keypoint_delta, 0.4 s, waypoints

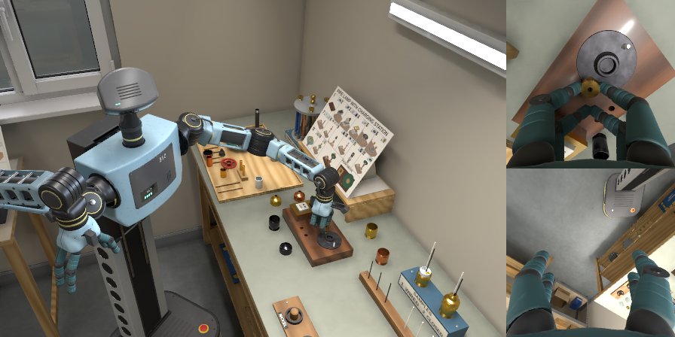R -371 751 648, 0 100 0, 51 0 86, 112, tips 19 -66 131, 19 66 131, -19 66 131, -19 -66 131. L 253 1105 1139, 1 100 0, -49 1 -87, 18, tips 19 17 131, 19 -18 131, -19 -6 127, -19 5 127. Base. Camera 1175, 0 59 80, 100 0 0

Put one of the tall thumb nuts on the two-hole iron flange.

R501500500 L517502511493499530504499465t500485494i500526487m500511495r500489494 B500500500
